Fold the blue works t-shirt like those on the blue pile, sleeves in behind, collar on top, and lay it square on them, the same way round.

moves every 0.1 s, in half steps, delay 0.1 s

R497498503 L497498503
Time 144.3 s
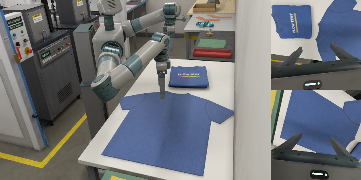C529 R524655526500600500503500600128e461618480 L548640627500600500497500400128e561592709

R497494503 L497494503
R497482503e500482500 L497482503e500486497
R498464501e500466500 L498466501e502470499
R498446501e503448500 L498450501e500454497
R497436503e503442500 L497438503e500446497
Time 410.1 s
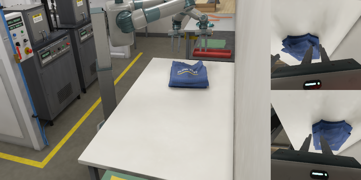C529 R571678724487587452594495466039e582574682 L626679721491583444599500484029e565590801

R511494464506530489500
R513494460508532488505
R513496460508534488500
R516496457508536488504
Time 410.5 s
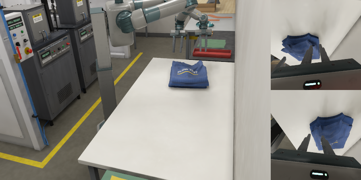C529 R574677717485590459585491448048e584571671 L626679721491583445599500484029e565590801

R516496454508538488500
R515498453509540486505
R515498453509540486500
R513498451511540485503
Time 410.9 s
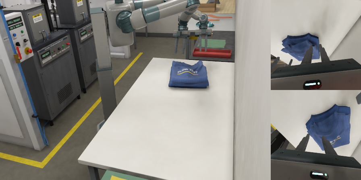C529 R577677708483594469568488427057e584568657 L626679721491583445599500484029e565590801

R515498450509540486500e490484421
R515500450511542485500e487486421
R513502451509542486500e489504414
R512506453509540486500e489524406
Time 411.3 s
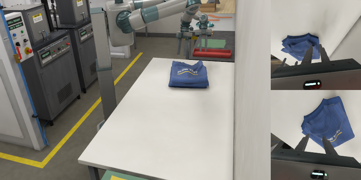C529 R580677701485596478549488414060e581566642 L626679721491583445599500484029e565590801

R513510454509538486500
R511514455509538486500
R511514458508536488500e484526424
R511514461508534488500e484538424
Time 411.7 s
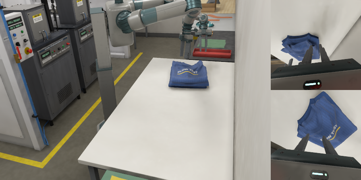C529 R582679692488599487526491404060e579569627 L626679721491583445599500484029e565591801

R510516462506532489500e483538429
R509516465506530489500
R506518468508528491500 L497498500
R506516471508526491500
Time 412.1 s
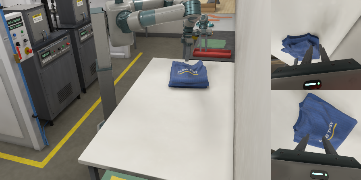C529 R585682685493600494505495400060e576574615 L626679721491583445599500484029e565591801

R505516472506524492500e482526452
R505514472503522492500e483540454
R505514475503522492500
R504512478505520493500
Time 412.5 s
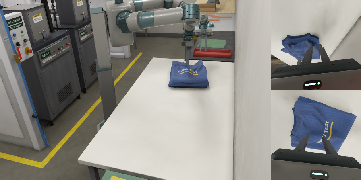C529 R586685681497600498492498400060e572580607 L626679721491583445599500484029e565591801

R501508486503514495500
hold
hold
R498498501
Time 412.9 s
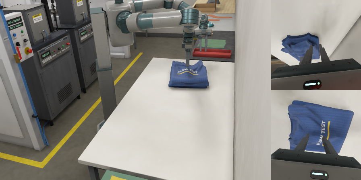C529 R587687678500600500484500401060e571581604 L626679721491583445599500484029e565591801

hold
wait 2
R498498501
R498498504
hold
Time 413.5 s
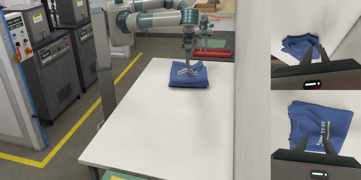C529 R587687678500600500484500401060e571581604 L626679721491583445599500484029e565591801

hold
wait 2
R498500501
R498504501
R498510501
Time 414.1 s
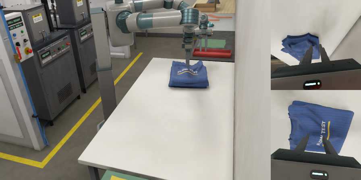C529 R587687678500600500484500401060e571581604 L626679721491583445599500484029e565591801

R497512503
R497512503
R496512501
R496512501
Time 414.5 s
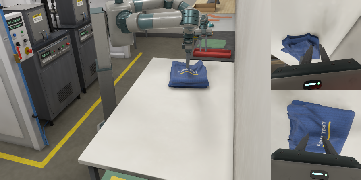C529 R587689678500600500484500401060e572583604 L626679721491583445599500484029e565591801

R496512501
R498512501
R498512501
R498512501
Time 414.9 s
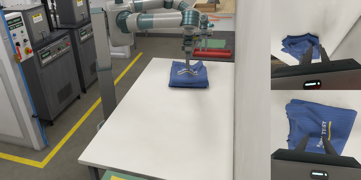C529 R587692678500600500484500401060e572585605 L626679721491583445599500484029e565591801

R497512503
R497512503
R498512501
R498512501
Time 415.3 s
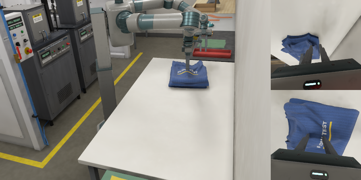C529 R587694678500600500484500401060e572586605 L626679721491583445599500484029e565591801

R498512501
R497512500
R497512500
R496512501
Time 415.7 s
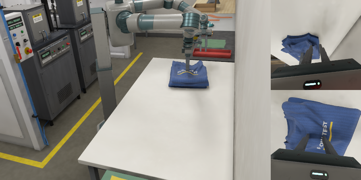C529 R587697678500600500484500401060e573588605 L626679721491583445599500484029e565591801

R497512503
R497512503
R498512501
R498512501
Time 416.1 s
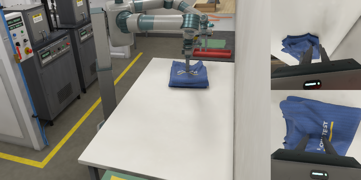C529 R587699678500600500484500401060e573590606 L626679721491583445599500484029e565591801

R498512501e505508509
R498514501e506504510
R498514501e504506505
R498498501
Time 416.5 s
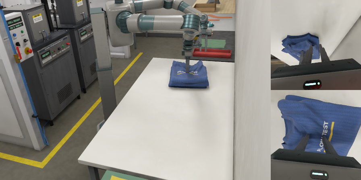C529 R587701678500600500484500401060e574590607 L626679721491583445599500484029e565591801

hold
hold
hold
hold
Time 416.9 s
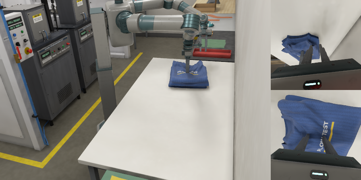C529 R587700678500600499484499401060e574590607 L626679721491583445599500484029e565591801

hold
R498498501
R496486501
R496472501
R494454502
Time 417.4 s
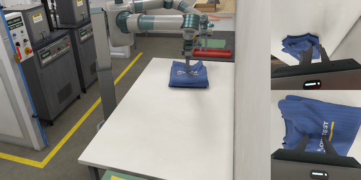C529 R587699678500600500484500401060e573589606 L626679721491583445599500484029e565591801

R494440502
R491434502
R491434502
R491442502e492466494
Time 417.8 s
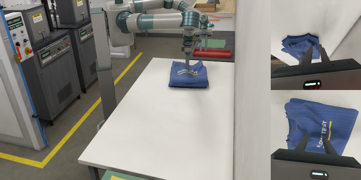C529 R586690678500600500484500401060e571583603 L626679721491583445599500484029e565591801

R494450502e493470495
R496468501501500502500e495482497
hold
hold
